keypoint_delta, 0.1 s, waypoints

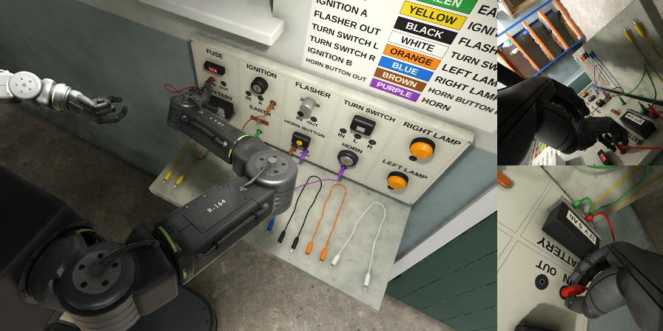R -118 649 687, 29 -8 95, -26 95 16, 18, tips 12 25 104, 21 55 105, 5 55 105, -8 34 52, -18 33 48. L -338 624 586, 79 24 56, -51 -24 83, 21, tips 13 -22 105, 20 -56 105, 5 -56 105, -8 -34 55, -18 -33 50. Base. Camera 868, -1 84 54, 100 1 0

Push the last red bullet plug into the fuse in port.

R495499484502496499498507501t501497500i499502500m500503500r500500503l500500501 L504505496503502495498500502t500501500i500500500m500499500r500500500l501501499 B500500500
